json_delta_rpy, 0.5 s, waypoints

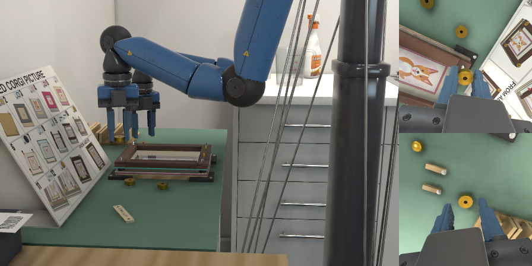R 456 -214 44, -1 -1 -100, 87 50 -1, 42. L 459 94 109, 0 1 -100, 96 27 0, 25. Base. Camera 176 1348 418, 7 -97 -23, -100 -7 0

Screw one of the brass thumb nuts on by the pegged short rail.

{"right": {"position": {"x": 0.0, "y": 0.1, "z": 0.1}}, "left": {"position": {"x": 1.9, "y": -14.1, "z": -9.7}, "rotation": {"roll": -0.3, "pitch": 0.0, "yaw": 5.0}, "grip": 0.14}, "base": {"forward": -0.1, "left": 0.0, "turn_left": 0.0}}
